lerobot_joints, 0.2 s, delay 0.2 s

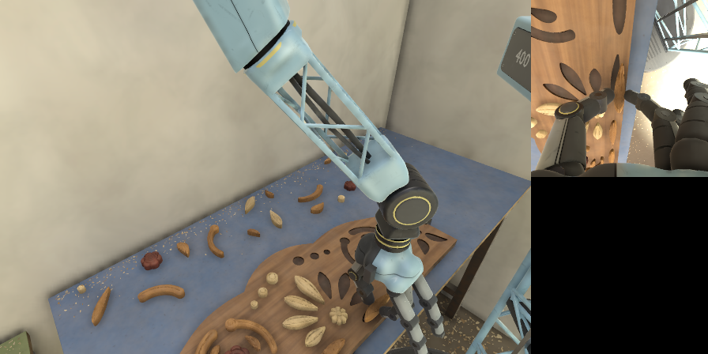R joints -6 82 -5 140 -10 -41 -130, 283 -6 68, -2 2 -100, -79 61 3, 15, tips 0 -21 176, 30 109 168, 0 18 178, -30 110 169. Torso joints 850. Base. Camera 404 424 661, 19 -80 -56, -98 -21 -4
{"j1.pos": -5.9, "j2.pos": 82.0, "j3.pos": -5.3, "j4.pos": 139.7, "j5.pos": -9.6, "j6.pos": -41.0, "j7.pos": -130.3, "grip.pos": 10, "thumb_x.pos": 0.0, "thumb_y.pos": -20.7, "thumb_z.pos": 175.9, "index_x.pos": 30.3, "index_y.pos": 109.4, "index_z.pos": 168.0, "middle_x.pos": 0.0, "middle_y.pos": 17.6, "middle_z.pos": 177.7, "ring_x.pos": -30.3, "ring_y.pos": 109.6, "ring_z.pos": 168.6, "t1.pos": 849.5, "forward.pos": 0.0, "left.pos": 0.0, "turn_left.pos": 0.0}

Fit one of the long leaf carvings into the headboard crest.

{"j1.pos": -5.2, "j2.pos": 83.5, "j3.pos": -6.4, "j4.pos": 138.5, "j5.pos": -10.9, "j6.pos": -41.4, "j7.pos": -130.5, "grip.pos": 0, "thumb_x.pos": 0.0, "thumb_y.pos": -17.8, "thumb_z.pos": 175.1, "index_x.pos": 30.3, "index_y.pos": 109.4, "index_z.pos": 168.1, "middle_x.pos": 0.0, "middle_y.pos": 13.3, "middle_z.pos": 176.4, "ring_x.pos": -30.3, "ring_y.pos": 110.1, "ring_z.pos": 168.1, "t1.pos": 849.5, "forward.pos": 0.0, "left.pos": 0.0, "turn_left.pos": 0.0}
